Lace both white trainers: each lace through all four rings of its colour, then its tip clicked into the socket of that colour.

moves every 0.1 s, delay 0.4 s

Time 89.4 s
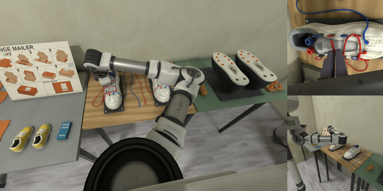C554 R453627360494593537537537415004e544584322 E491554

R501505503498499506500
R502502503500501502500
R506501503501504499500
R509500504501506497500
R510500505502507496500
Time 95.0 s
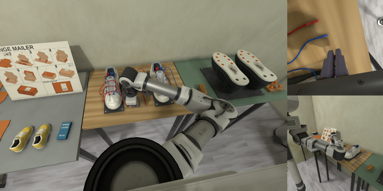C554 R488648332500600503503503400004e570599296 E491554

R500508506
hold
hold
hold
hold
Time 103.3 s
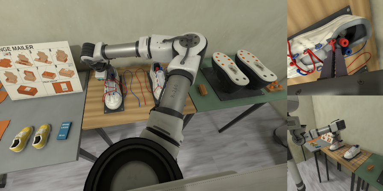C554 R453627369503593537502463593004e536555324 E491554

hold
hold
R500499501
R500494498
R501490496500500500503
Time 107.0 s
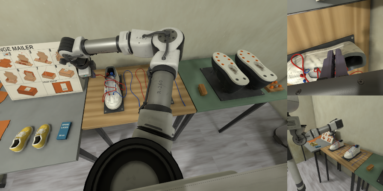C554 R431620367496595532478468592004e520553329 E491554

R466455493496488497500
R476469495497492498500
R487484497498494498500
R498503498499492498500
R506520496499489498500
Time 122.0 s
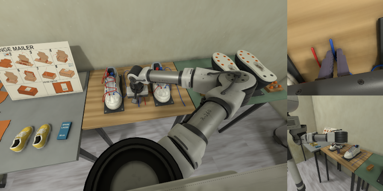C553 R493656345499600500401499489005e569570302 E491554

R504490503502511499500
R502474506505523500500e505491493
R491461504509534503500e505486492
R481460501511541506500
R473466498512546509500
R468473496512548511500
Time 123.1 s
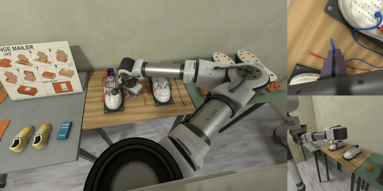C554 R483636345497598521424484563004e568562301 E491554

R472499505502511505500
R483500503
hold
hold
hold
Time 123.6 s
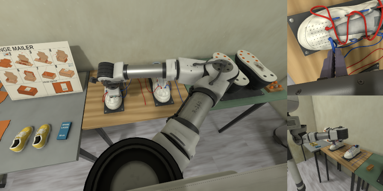C554 R465631347494593536489463592004e557567313 E491554

hold
R498502505500503494500
R496505509501505489500
R496506508502506487500
R498505505501505488500
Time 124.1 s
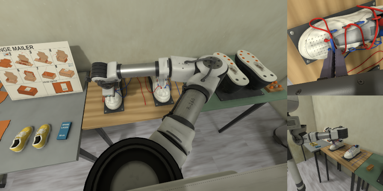C554 R460631348494593537492463592004e553568316 E491554

R498502503499502492500
R496502501497498496500
R493502501495494500500
R490502501493492504500
R487502502491491507500
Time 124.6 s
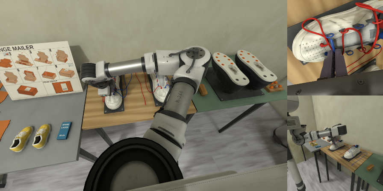C554 R459634351512592538493463593004e541564323 E491554

R487503501491491509500
R491502500494493509500
R495501500498497507510
R498500500499499503506
hold
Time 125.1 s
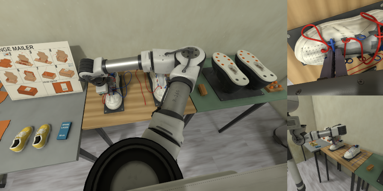C554 R455635351507595529484472595004e539566324 E491554

hold
R501500499
R501495497
R501490496502500501503
R499491496508500502500
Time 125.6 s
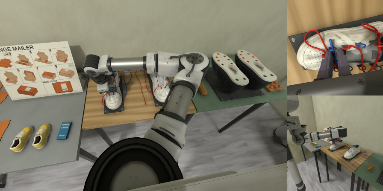C554 R452635351497597524480476595014e543569323 E491554

R496495496513500502500
R496499497510500501500
R498500499504500501500
hold
hold
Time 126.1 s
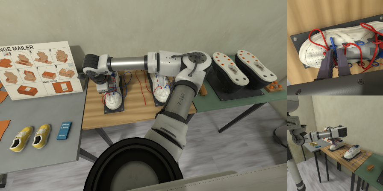C554 R452632350495596529480471594012e544567322 E491554

hold
hold
R490501497502500491500
R481502495504501483500
R482507499505503482500
R491513504504504486500
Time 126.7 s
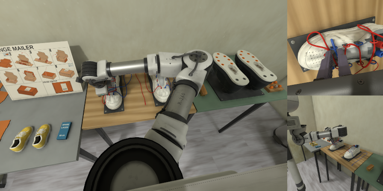C554 R451632349494593537481463591012e544567322 E491554

R499513505503503493500
R502509504501501498500
R502505503
R501502502500500500488
hold
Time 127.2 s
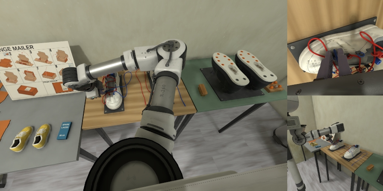C554 R446635349517589542475463589012e524562330 E491554

hold
hold
hold
hold
hold
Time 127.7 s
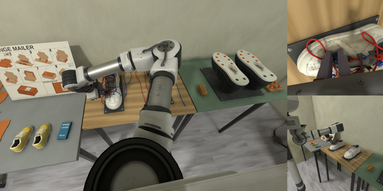C554 R446637350519589542475463589012e522563331 E491554

hold
R490501499496499510500
R480499494492498519500
R473500482487495517500e515522498
R471505468484491509500
R478514456483491502500
R490521450484493498500
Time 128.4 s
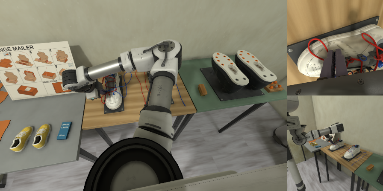C554 R444638350514590540477463590004e524564330 E491554

R499525449485496497500
R502526454486499497500
R499524480490500498500
R495521507495500499500
R494518517
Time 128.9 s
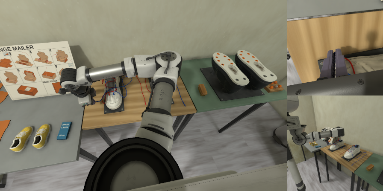C554 R433642332497599515470485594004e524574331 E491554

R495516514500500500514
R498509508
hold
R500504503
hold
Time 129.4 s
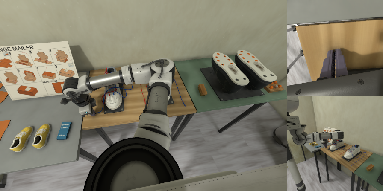C554 R432654324500600500469500595004e520582332 E491554

hold
hold
hold
R501502499
R504498500
R509494502
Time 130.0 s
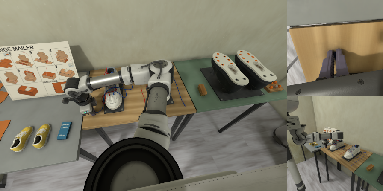C554 R431656326500600500469500595013e520583332 E491554

R515493507
R517496509
R511499507
R504500503
hold
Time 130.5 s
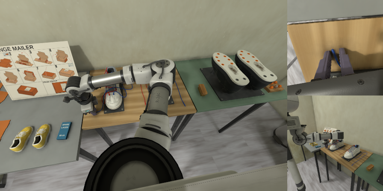C554 R433654327500600500469500595018e522582331 E491554

hold
hold
hold
hold
hold
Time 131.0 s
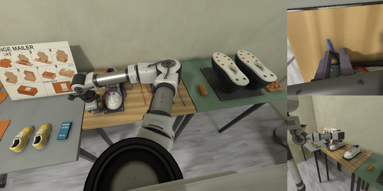C554 R437654330500600500469500595018e526581330 E491554

hold
R501500498499493500500e503504499
R502501496499487500500
R502506497500490500500
R501510499500496500482
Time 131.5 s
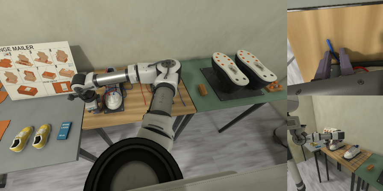C554 R437654330500600500469500595018e526581330 E491554

R500508500500499500500
hold
R500505501
hold
hold
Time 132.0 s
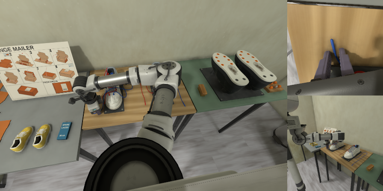C554 R438656329500600500457500590018e527583330 E491554

hold
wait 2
R495487501
R489468499501501500500
R482449495502503500500
R477441491504506501500
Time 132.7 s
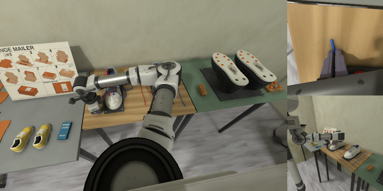C553 R438656329500600499456501590004e527583330 E491554

R473437488505507501500
R471437486505508502500
R470436486505509502500
R470436486505509502500
R470436486505509502500e467466495
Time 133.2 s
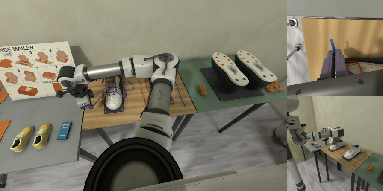C554 R431638327499600503461497592004e521573332 E491554

R470437486506509503500e467465491
R471437486506509503500
R471436486506509503500
R470436486505508503500
R471437486505508503500
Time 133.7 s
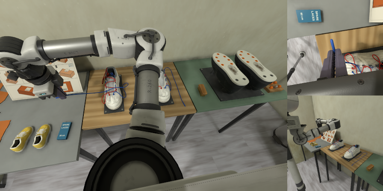C554 R416603320498599513476487596004e505553331 E491554

R472439487505508503500
R474444488505508504500e467477479
R481458491504506503500e472491487
R488474495503504502500e481496492
R493485498
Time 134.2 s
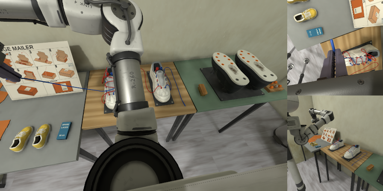C554 R400569313496597523492477597004e487532322 E491554

R495490498501502501500
R501502502501507502500
R507516508500513504500
R516534516499523508500
R523547522499532511500
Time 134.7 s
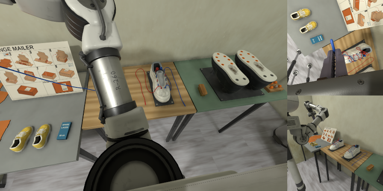C554 R391549309495595530503471596004e475525314 E491554

R527556525499538513500
R528559526499541515500e538522518
R529560526499542515500e538523516
R530560527499542515500e535533518
R530560527499542516500e533542518
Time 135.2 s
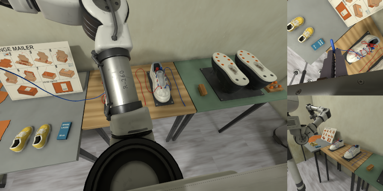C554 R397561314495595531537473589004e483529319 E491554

R529561527499543516500e533541514
R529560527499542516500
R530559526499542516500
R532557526499542517500
R534552526499542517500
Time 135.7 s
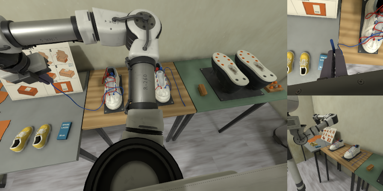C554 R412593328494594534593493536004e503545328 E491554

R539537525498542517500
R543521523497541516500
R543510520498535514500
R540504518499529511500
R534501514499521507500
